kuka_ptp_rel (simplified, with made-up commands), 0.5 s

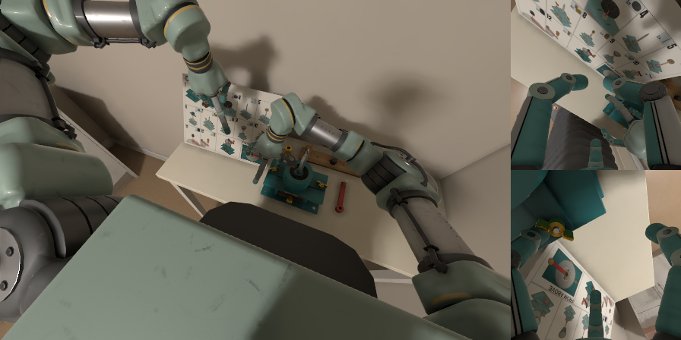R joints 67 0 -76 87 -140 110 103, 416 136 121, -15 22 -96, -55 79 26, 122, tips 0 -66 147, 61 35 147, -61 35 147. L joints 118 59 -109 123 -124 98 14, 471 304 299, 31 6 -95, 90 -35 28, 78, tips 0 19 146, 17 -10 147, -90 -52 134. Torso joints 480. Base. Camera 91 29 641, 49 20 -85, 37 -93 0

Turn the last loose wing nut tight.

R: PTP_REL {A1 -1.00, A2 -3.21, A3 -1.13, A4 1.95, A5 -1.89, A6 0.40, A7 4.77}
R: GRIP(126.3)
R: SET_thumb({thumb_x 0.0, thumb_y -1.6, thumb_z -0.6})
L: PTP_REL {A1 0.01, A2 0.25, A3 -0.05, A4 -0.02, A5 0.02, A6 -0.10, A7 -0.19}
L: GRIP(78.5)
